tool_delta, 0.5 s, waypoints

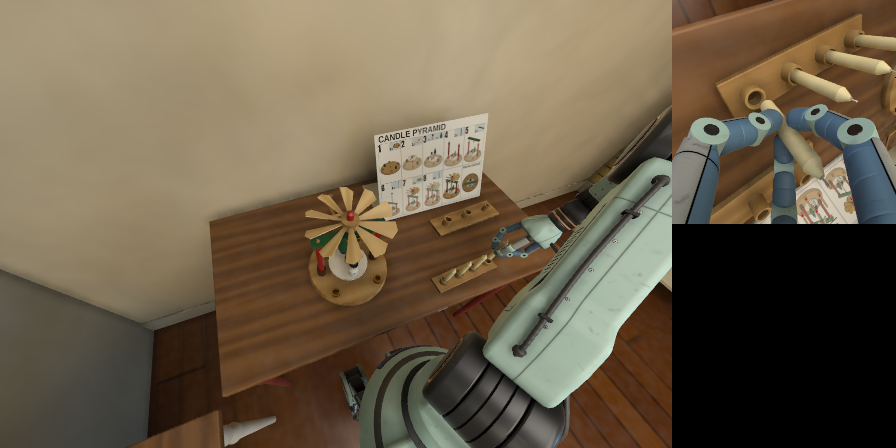R 485 639 357, -55 83 -8, -78 -47 41, 9, tips 0 -10 145, 10 5 145, -13 8 146. Base. Camera 725, 0 81 58, 100 0 0

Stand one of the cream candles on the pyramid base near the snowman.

R506580521504500495491t500511494i484494491m516491491 B500500500
